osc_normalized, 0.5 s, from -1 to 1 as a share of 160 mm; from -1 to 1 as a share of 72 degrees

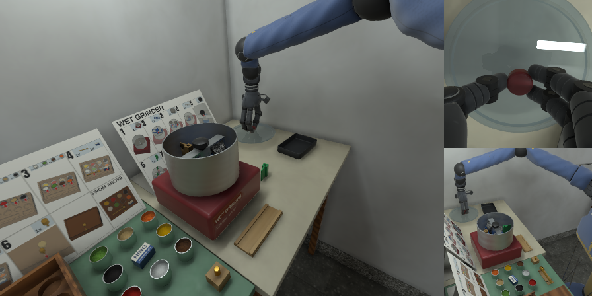R 946 -501 874, 0 0 -100, -32 95 0, 23, tips 0 -23 176, 15 22 178, -15 22 177. Base. Camera 233 76 1303, 75 -42 -51, -53 -84 -9

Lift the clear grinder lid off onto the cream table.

[0.028, -0.054, -0.199, 0.000, 0.000, 0.000, 0.90, 0.000, -0.050, 0.019, 0.000, 0.047, 0.014, 0.000, 0.041, 0.012, 0.000, 0.000, 0.000]
